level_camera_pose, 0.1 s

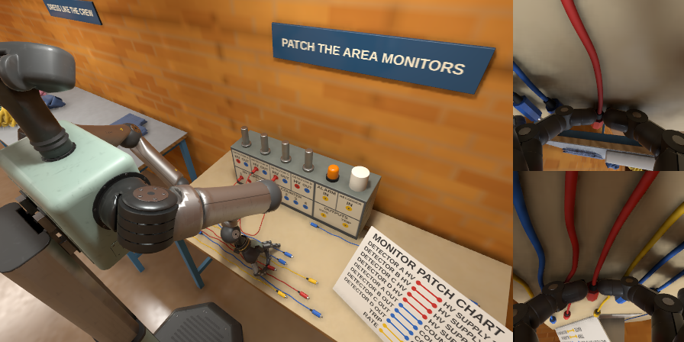R -47 1067 585, 55 82 -14, 32 -5 94, 8, tips 0 -19 128, 23 105 126, 0 7 131, -23 92 138. L -507 1066 924, -29 81 51, -78 10 -61, 5, tips 0 14 129, 23 -99 133, 0 -9 130, -23 -87 141. Base. Camera 1071, -6 68 73, 100 9 0
R488767396555582486532495594008t500500500i500500500m500500500r500500500 L373766481471581551422510439005t500500500i500500500m500500500r500500500 B500500500

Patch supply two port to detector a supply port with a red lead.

R488766397555582485531496595000t500520489i500493506m500472476r500493504 L373764481471581550421509440000t500481486i500507506m500527479r500498499
